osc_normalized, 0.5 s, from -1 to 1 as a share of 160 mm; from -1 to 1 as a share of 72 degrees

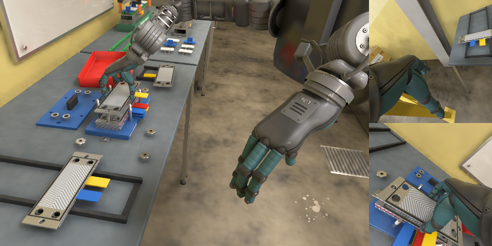R 523 -361 85, 0 -2 -100, 76 -65 1, 70, tips 14 3 124, 23 89 125, 6 89 125, -10 43 56. L 496 235 229, 0 0 -100, -100 0 0, 96, tips 15 12 123, 21 -106 124, 4 -106 125, -12 -107 122. Base. Camera 792 433 533, -46 -69 -56, -85 53 5

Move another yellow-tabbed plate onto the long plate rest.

[0.004, 0.001, 0.060, 0.000, 0.000, 0.000, -0.16, 0.000, 0.000, 0.000, 0.000, 0.000, 0.000, 0.000, 0.000, 0.000, 0.000, 0.000, 0.000, 0.000, 0.000, 0.000, 0.000, 0.000, 0.000, -1.00, 0.000, 0.000, 0.000, 0.000, 0.000, 0.000, 0.000, 0.000, 0.000, 0.000, 0.000, 0.000, 0.000, 0.000, 0.000]
